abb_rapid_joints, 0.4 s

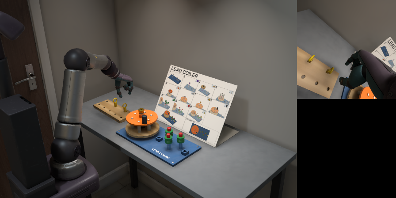R joints -26 27 11 84 -42 48 59, 574 266 934, -1 -9 -100, 100 -4 0, 26, tips 15 18 124, 15 75 125, 6 44 74, -10 40 66, -22 39 59. Torso joints 543. Base. Camera -456 -1109 1733, 59 68 -44, 74 -67 -5
MoveAbsJ [-26.1,27.3,11.4,84.4,-42.4,48.1,59.2], vmax, fine, tool0;
g_MoveTo 26.2;
Set_thumb [15.2,18.2,124.4];
Set_index [15.4,75.1,125.3];
Set_middle [6.2,43.7,74.5];
Set_ring [-9.9,39.9,66.2];
Set_little [-21.6,38.7,59.2];
Set_torso [543.2];
Set_base [0.0,0.0,0.0];

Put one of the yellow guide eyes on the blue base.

MoveAbsJ [-29.1,31.7,9.9,84.1,-45.8,45.7,63.4], vmax, fine, tool0;
g_MoveTo 26.6;
Set_thumb [15.3,17.9,124.4];
Set_index [15.3,75.2,125.3];
Set_middle [6.1,43.7,74.8];
Set_ring [-9.5,39.6,66.0];
Set_little [-21.4,38.7,59.1];
Set_base [-0.1,0.1,0.0];
